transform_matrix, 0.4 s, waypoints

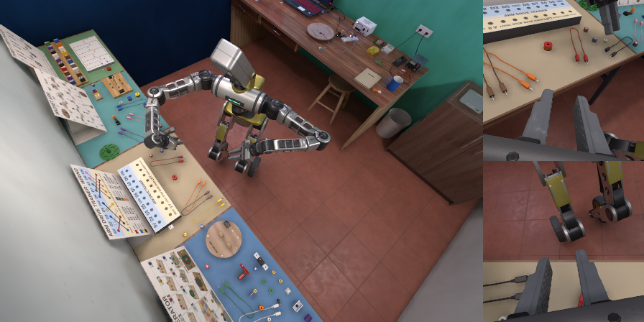R 406 -198 144, -65 15 -74, 22 97 0, 28. L 383 125 214, 36 -77 -53, -90 -43 0, 24. Base. Camera 909 360 1245, -45 -15 -88, -45 89 8
right matrix: -0.722 0.223 -0.654 0.406 0.163 0.975 0.153 -0.198 0.672 0.004 -0.740 0.144; gripper: 0.028
left matrix: 0.226 -0.904 0.362 0.383 -0.479 -0.427 -0.767 0.125 0.848 0.000 -0.530 0.214; gripper: 0.024
base: 0.000 0.000 0.000

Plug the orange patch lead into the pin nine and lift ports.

right matrix: -0.722 0.223 -0.654 0.407 0.163 0.975 0.152 -0.198 0.672 0.003 -0.741 0.144
left matrix: 0.226 -0.905 0.361 0.383 -0.479 -0.426 -0.768 0.125 0.848 0.001 -0.529 0.214
base: 0.085 0.009 0.210
